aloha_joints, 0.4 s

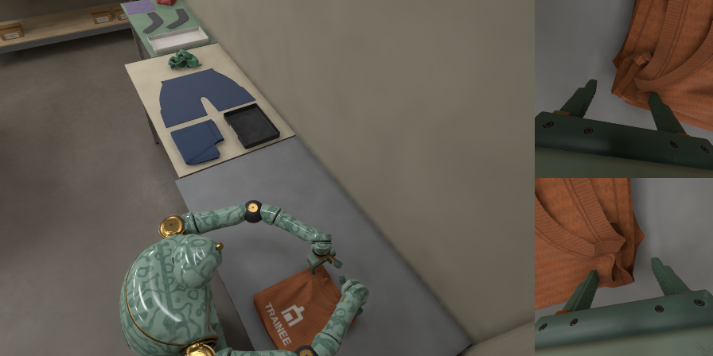R joints 115 24 -106 61 -112 96 86, 685 -217 874, 11 -6 -99, 98 20 10, 80. L joints 113 0 -101 51 -106 91 -56, 664 -10 878, 14 -10 -99, -97 -20 -11, 80. Torso joints 189. Base. Camera 201 -453 2193, 24 58 -78, 94 -34 4
[1.969, 0.000, -1.767, 0.889, -1.859, 1.585, -0.975, 0.72, 2.013, 0.425, -1.857, 1.073, -1.962, 1.681, 1.494, 0.73, 0.189, 0.000, 0.000, 0.000]

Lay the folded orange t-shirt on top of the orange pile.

[1.963, -0.026, -1.770, 0.814, -1.848, 1.594, -1.028, 0.72, 2.003, 0.390, -1.857, 1.002, -1.954, 1.684, 1.456, 0.73, 0.189, 0.000, 0.000, 0.000]
